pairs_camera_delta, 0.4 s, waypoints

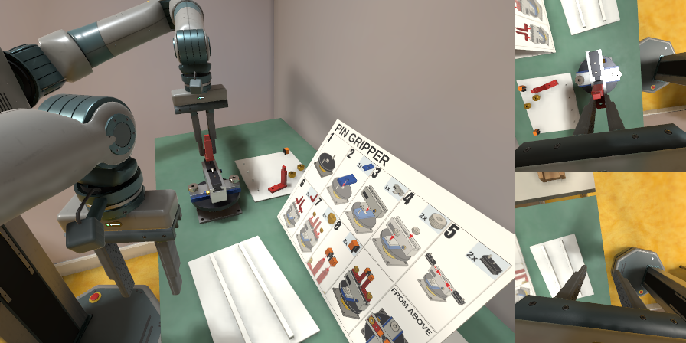R -163 174 421, 3 83 55, -100 4 -1, 64. L -137 -60 751, 3 84 55, -95 19 -25, 21. Base. Camera 519, -3 -84 -55

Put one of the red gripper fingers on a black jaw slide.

R: position x=+0 y=+0 z=+0 | L: position x=+0 y=+9 z=+7 rotation rx=+0.0 ry=-0.3 rz=+0.0 grip=-21 | base forward=+0 left=+0 turn_left=+0.0
